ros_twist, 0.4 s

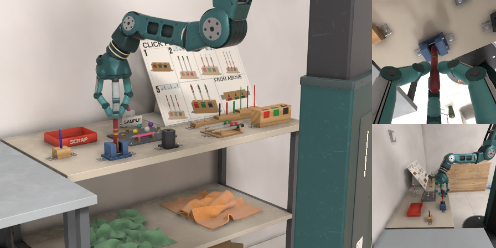R 508 -16 128, 0 0 -100, -97 -24 0, 13, tips 0 -14 152, 13 8 152, -13 8 153. Base. Camera -514 1266 504, 51 -82 -24, -85 -53 0

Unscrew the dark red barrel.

twist: {linear: {x: -0.001, y: -0.001, z: -0.002}, angular: {x: 0.00, y: 0.00, z: 0.58}}
gripper: {position: 0.000}
thumb: {thumb_x: 0.000, thumb_y: 0.018, thumb_z: -0.007}
index: {index_x: -0.023, index_y: -0.013, index_z: -0.013}
middle: {middle_x: 0.024, middle_y: -0.016, middle_z: -0.013}
cmd_vel: {linear: {x: 0.000, y: 0.000}, angular: {z: 0.000}}
